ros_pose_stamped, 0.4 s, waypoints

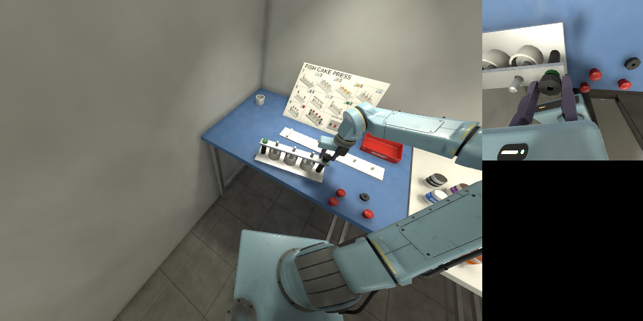R 473 -123 122, -2 1 -100, -18 -98 0, 36. Camera 14 194 637, 61 8 -79, 13 -99 0
pose: {position: {x: 0.4728, y: -0.1230, z: 0.1222}, orientation: {x: -0.996, y: 0.092, z: 0.010, w: 0.002}}
gripper: {position: 0.0362}

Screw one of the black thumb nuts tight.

pose: {position: {x: 0.4729, y: -0.1225, z: 0.1221}, orientation: {x: -0.995, y: 0.094, z: 0.010, w: 0.002}}
gripper: {position: 0.0007}
